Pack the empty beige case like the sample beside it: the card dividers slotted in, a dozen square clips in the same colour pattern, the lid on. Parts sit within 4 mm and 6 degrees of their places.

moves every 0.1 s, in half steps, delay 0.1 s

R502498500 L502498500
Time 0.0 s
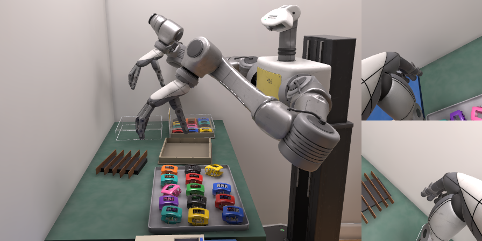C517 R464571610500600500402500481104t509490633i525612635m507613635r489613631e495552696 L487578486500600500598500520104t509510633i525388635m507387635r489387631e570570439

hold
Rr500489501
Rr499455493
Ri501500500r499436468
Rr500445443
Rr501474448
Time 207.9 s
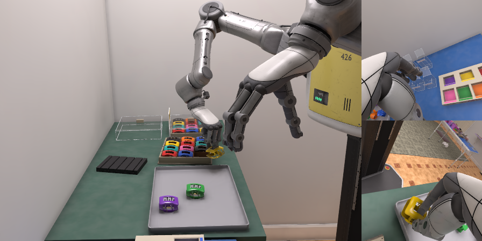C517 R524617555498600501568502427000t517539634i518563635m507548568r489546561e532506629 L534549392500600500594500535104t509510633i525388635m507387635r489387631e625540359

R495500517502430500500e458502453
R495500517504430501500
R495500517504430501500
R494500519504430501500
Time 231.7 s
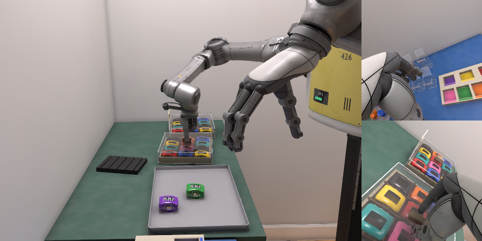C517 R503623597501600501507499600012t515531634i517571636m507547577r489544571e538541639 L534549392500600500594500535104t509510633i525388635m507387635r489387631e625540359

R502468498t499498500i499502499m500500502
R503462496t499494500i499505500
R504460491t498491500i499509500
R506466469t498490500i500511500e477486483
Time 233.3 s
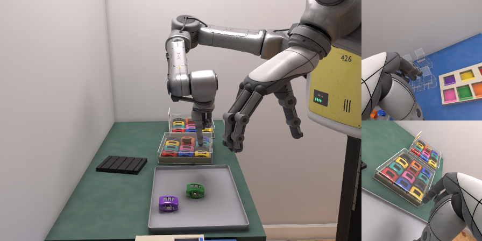C517 R513599531500600502507498600053t511503634i516598636m507547580r489544571e503515578 L534549392500600500594500535104t509510633i525388635m507387635r489387631e625540359

R514486427496500499500e503474423
R508490459
R503496482
hold
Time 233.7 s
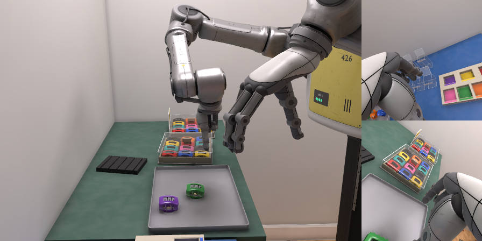C517 R516596514500600501507499600053t511503634i516598636m507547580r489544571e504509560 L535549392500600500594500535104t509510633i525388635m507387635r489387631e625540359

R502500500
hold
hold
hold
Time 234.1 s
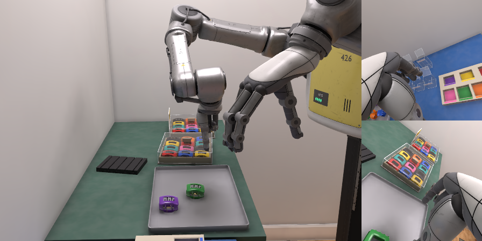C517 R516596513500600500507500600053t511503634i516598636m507547580r489544571e504509560 L534549392500600500594500535104t509510633i525388635m507387635r489387631e625540359

hold
R501500506
hold
hold
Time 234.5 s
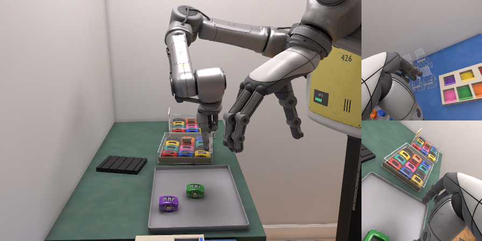C517 R516596513500600500507500600053t511503634i516598636m507547580r489544571e503509560 L534549392500600500594500535104t509510633i525388635m507387635r489387631e625540359

hold
hold
hold
hold
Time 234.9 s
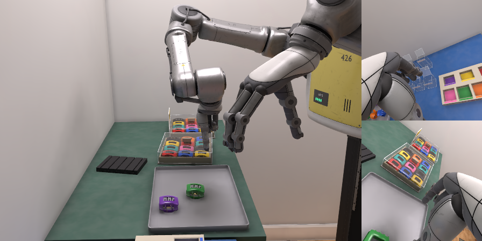C517 R516596513500600500507500600053t511503634i516598636m507547580r489544571e503509560 L534549392500600500594500535104t509510633i525388635m507387635r489387631e625540359

hold
hold
hold
hold
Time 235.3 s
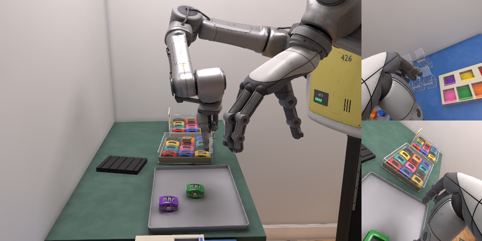C517 R516596513500600500507500600053t511503634i516598636m507547580r489544571e503509560 L534549392500600500594500535104t509510633i525388635m507387635r489387631e625540359

done
